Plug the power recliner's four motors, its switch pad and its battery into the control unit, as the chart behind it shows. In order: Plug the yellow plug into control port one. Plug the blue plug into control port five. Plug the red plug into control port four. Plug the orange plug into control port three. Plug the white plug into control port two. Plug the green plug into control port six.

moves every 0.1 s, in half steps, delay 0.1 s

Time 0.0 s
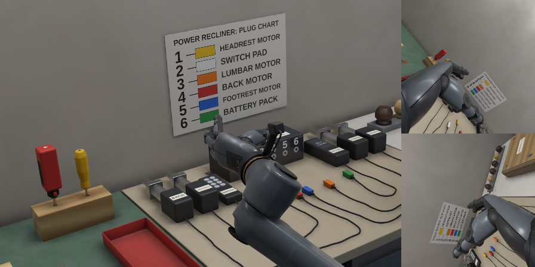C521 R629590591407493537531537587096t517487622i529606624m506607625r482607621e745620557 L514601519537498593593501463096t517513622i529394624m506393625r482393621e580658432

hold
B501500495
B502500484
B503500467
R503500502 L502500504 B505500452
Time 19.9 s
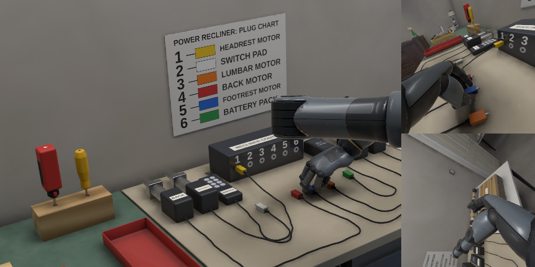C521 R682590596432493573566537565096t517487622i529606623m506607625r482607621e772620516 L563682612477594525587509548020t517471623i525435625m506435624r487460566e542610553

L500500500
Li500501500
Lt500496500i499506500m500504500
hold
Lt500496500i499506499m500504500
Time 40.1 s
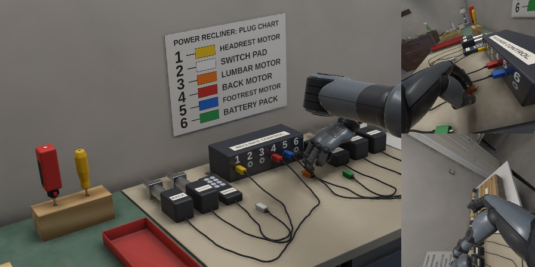C521 R682590596432493573566537565096t517487622i529606623m506607625r482607621e772620516 L567678638471593522576509564022t517473624i525434625m506434625r487460566e561605573

L493512495
L495514497
L493514495
L493512495i500499500
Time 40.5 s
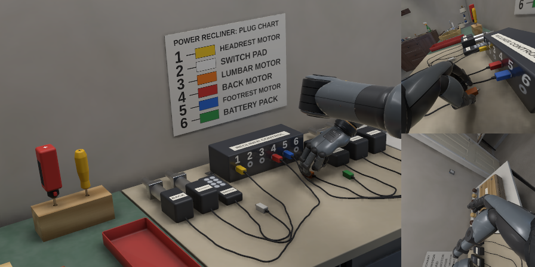C521 R683591596432493573566537565096t517487622i529606623m506607625r482607621e772620516 L566680637471593522576509564022t517473624i525434625m506434625r487460566e560606573

L497508498
L500506500
hold
hold
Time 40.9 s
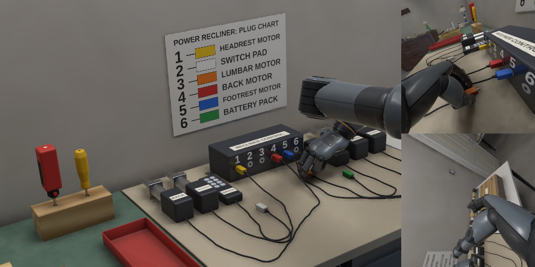C521 R683590596432493573566537565096t517487622i529606623m506607625r482607621e772620516 L565682636471593521576509564022t517472624i525434625m506434625r487460566e560606572

Li500499500
hold
Lt500497500i500502500m500503500
Lt500495500i500504500m500505500
Lt500495500i500504500
Lt500495500i500505500m500505500
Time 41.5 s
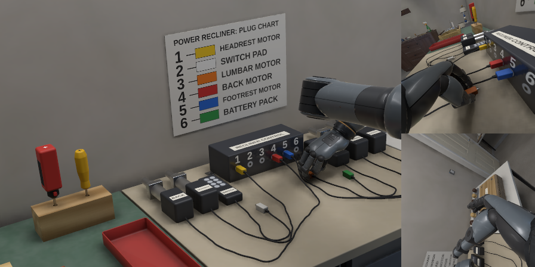C521 R682590596432493573566537565096t517487622i529606623m506607625r482607621e772620516 L565682636471593521576509564015t517469624i525437625m506437625r487460566e560606572

Lt500495500i500505500m500505500
L502504501t500501500i500499500m500506500
R500500500 L503504502t501491497i500505498m500505498
Lt503474490i499514495m500512494r500500498
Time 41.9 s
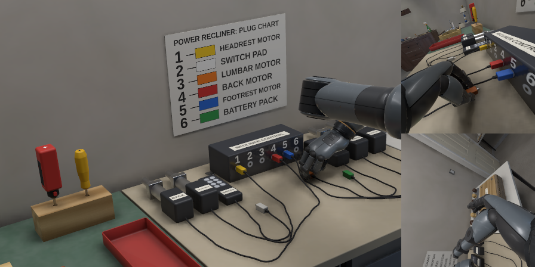C521 R682590595432493573566537565096t517487622i529606623m506607625r482607621e772620516 L565682636471593521576509564013t517468624i525439625m506439625r487460566e560606572

Lt505460481i498521492m500519490r500500497
Lt506457477i498523490m500520489
L502500501r500500497
L500492500r500500497
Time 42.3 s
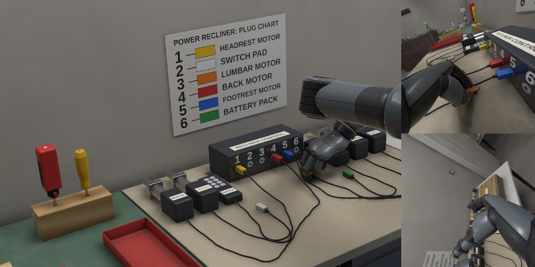C521 R683590595432493573566537565096t517487622i529606623m506607625r482607621e772620516 L565682636471593521576509564009t516466623i525440625m506440624r487460563e560606573

L498478499
L487456494502506501500t506464482i498519492m500518491r500500497
L476440488502510501500t506469486i499517494m500515493
L456440479502514501500t506467485i499518493m500516492r500499497
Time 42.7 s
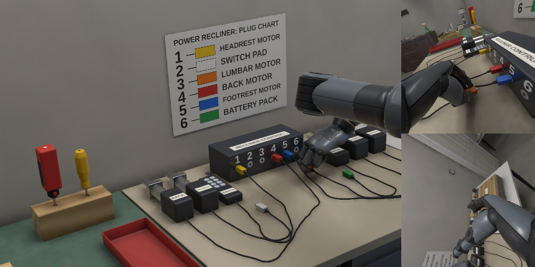C521 R683590596432493573566537565096t517487622i529606623m506607625r482607621e772620516 L563674635471593523579509561010t515466623i525440625m506440625r487460559e556601569

L436454472502516501500t507463482i498520492m500518491
L424486476502518501500t507460479i498522491m500520490
L422516486502516501500t507458477i498523490m500521489r500499499
L434532507500510500500t507461480i498521491m500520490
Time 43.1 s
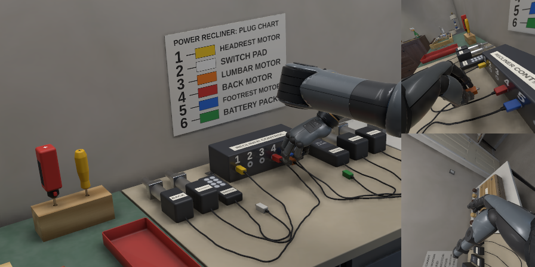C521 R682590595432493573566537565096t517487622i529606623m506607625r482607621e772620516 L547670630474592528586509551009t515466623i525440625m506440625r487459557e545594559

L453530525t507460479i498522491r500499499
L470520528t508458477i498523490m500521488r500499499
L487508522
L495500514t508461479i498521490m500520489
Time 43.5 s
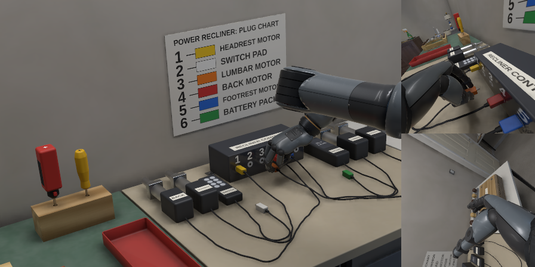C521 R683590596432493573566537565096t517487622i529606623m506607625r482607621e772620516 L540675636474593528586509550009t515466623i525440625m506440625r486457556e546597560

L498498506t506467485i499518493m500517492
Lt506469486i499516493m500516492
hold
hold
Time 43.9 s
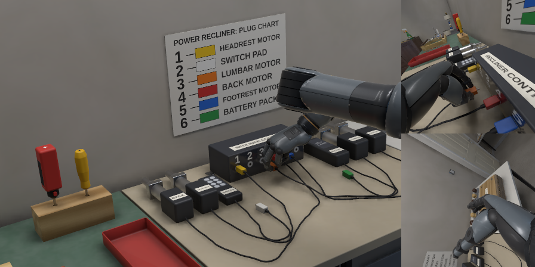C521 R683590596432493573566537565096t517487622i529606623m506607625r482607621e772620516 L540674637474593528586509549010t515466623i525440625m506440625r486457556e547597560

R500500500 L493498510500494500500
L489498519500490500500
L491498520
L492500519
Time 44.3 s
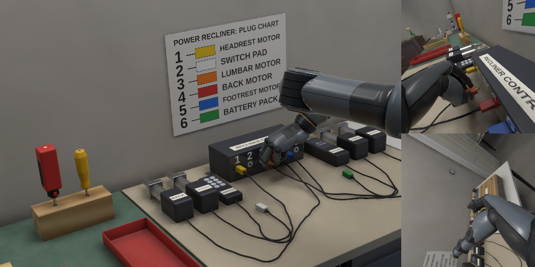C521 R682590596432493573566537565096t517487622i529606623m506607625r482607621e772620516 L538674639473593527584509553010t515466623i525440625m506440625r486457556e548598562

L492498514
L495498511
L495500511502498501500
L496502512504494501500
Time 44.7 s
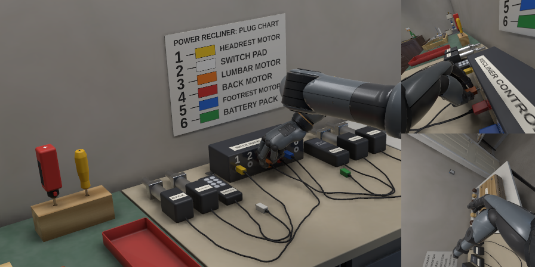C521 R683590596432493573566537565096t517487622i529606623m506607625r482607621e772620516 L536674642473592527584509554010t515466623i525440625m506440625r486457556e550599565

L495502514504494501500t507465483i498518493m500518491
L496504517505494503500t508461481i498520492m500520490
L495504518t509458477i498522490m500521488
L495504518502498501500m500522488
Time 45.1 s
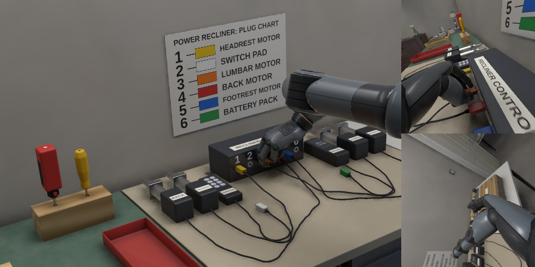C521 R683590595432492573566537565096t517487622i529606623m506607625r482607621e772620516 L536674644470591528581509558009t514465623i525440625m506439625r486457556e552601566

L492504519i498523490
hold
L497504515
R499502504
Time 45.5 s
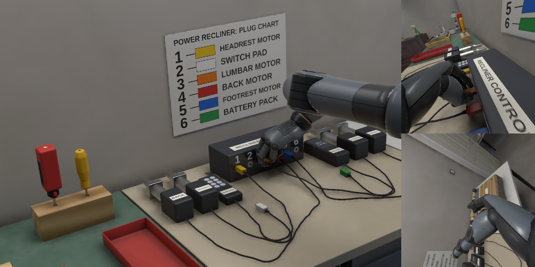C521 R683590595432492573566537566096t517487622i529606623m506607625r482607621e772620516 L536674645470592527581509558009t513465623i525440625m506439625r486457556e553601567

hold
hold
L498502506501506498500
L500502497500510497500
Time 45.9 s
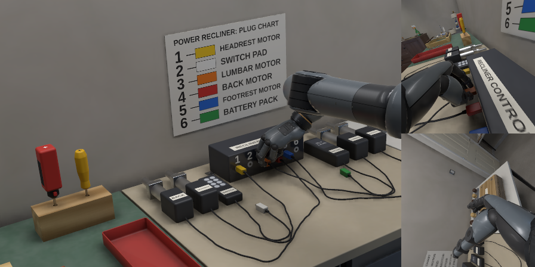C521 R683590595432493573566537565096t517487622i529606623m506607625r482607621e772620516 L536674644471592527582509557009t514465623i525440625m506439625r486457556e553601567

L501502496497508498500
L501500496497506498500
R499500502 L501500496t507459477m500521489
hold
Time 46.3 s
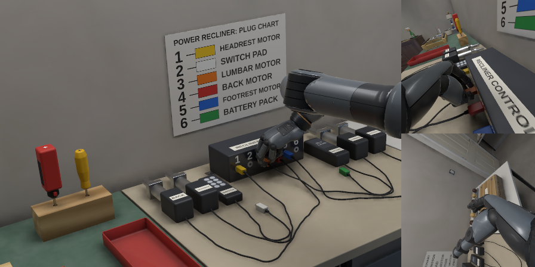C521 R683590596432493573566537565096t517487622i529606623m506607625r482607621e772620516 L536674644473592527584509553009t515465623i525440625m506440625r486457556e551600565

hold
hold
Lt505467485i499517493m500516492
Lt502488497i500506498m500506498
L502500497498500499500t500501500i500499500m500499500
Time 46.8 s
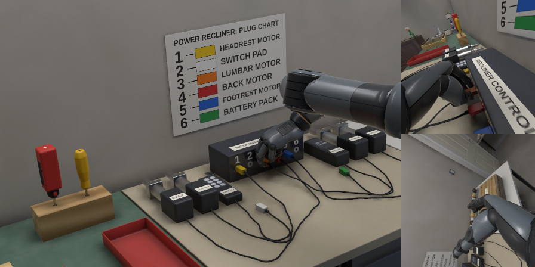C521 R682590596432493573566537565096t517487622i529606623m506607625r482607621e772620516 L535674644473592527584509553010t514466623i525440625m506439625r486457556e551600565

Lt500501500i500499500
Lt500501500i500498500m500498500
Lt500501500i500498500m500498500
L500500497t500504499i500496499m500496499r500501502
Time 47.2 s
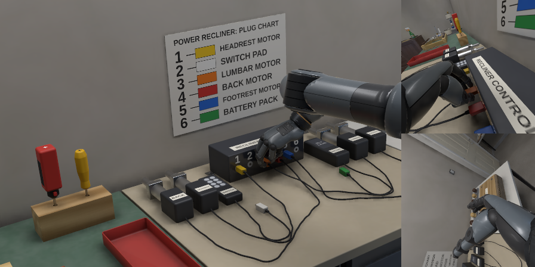C521 R682590596432493573566537565096t517487622i529606623m506607625r482607621e772620516 L536674644474593527584509553016t515469624i525437625m506437625r486457556e551600565

Lt501504499m500497499r500501505
Lt501502500i500499500m500499500r500501505
Lt501500500m500501500r500501505
L501498498t501499500r500501505
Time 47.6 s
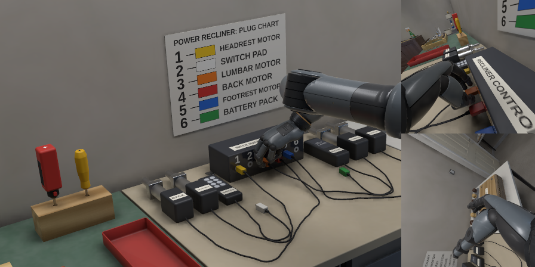C521 R682590596432493573566537565096t517487622i529606623m506607625r482607621e772620516 L535674643474593527584509553021t516472623i525435625m506434625r487459562e551600565

L503490492r500501505
L504482483
L502474462
L501470440
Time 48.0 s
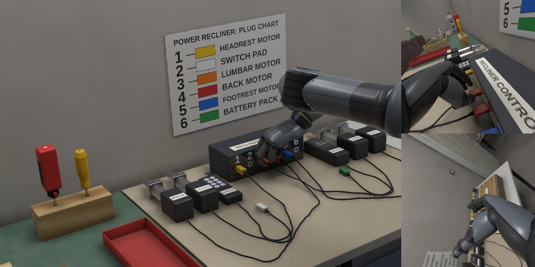C521 R682590596432493573566537565096t517487622i529606623m506607625r482607621e772620516 L536671641474593527584508553020t516471623i525435625m506435624r487460566e549598563

L498476420502498501500
L495484411502498501500
L494490408500498503500
L494496405500498503500
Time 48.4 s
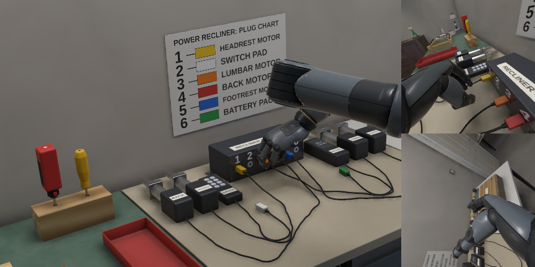C521 R682590596432493573566537565096t517487622i529606623m506607625r482607621e772620516 L535667621472592528584509554020t516471623i525435625m506435624r487460566e539588548

L492502404502498501500
L491506405502498501500
L491510405502498501500
L490516410502498501500
